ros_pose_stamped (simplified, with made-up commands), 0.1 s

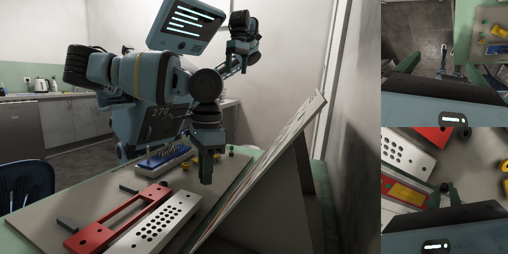R 611 -293 61, 1 0 -100, -87 50 -1, 21. L 371 177 322, 0 0 -100, 0 -100 0, 110. Base. Camera 898 -627 282, -69 69 -23, 70 71 2
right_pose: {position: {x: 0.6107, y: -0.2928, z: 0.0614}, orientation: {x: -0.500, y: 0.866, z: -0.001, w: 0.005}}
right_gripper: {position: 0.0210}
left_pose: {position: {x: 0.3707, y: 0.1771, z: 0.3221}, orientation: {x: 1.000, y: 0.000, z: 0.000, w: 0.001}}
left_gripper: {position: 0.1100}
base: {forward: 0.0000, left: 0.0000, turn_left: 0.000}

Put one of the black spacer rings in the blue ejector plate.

right_pose: {position: {x: 0.5669, y: -0.2657, z: 0.0800}, orientation: {x: -0.500, y: 0.866, z: 0.001, w: 0.003}}
right_gripper: {position: 0.0000}
left_pose: {position: {x: 0.3706, y: 0.1771, z: 0.3221}, orientation: {x: 1.000, y: 0.000, z: 0.000, w: 0.000}}
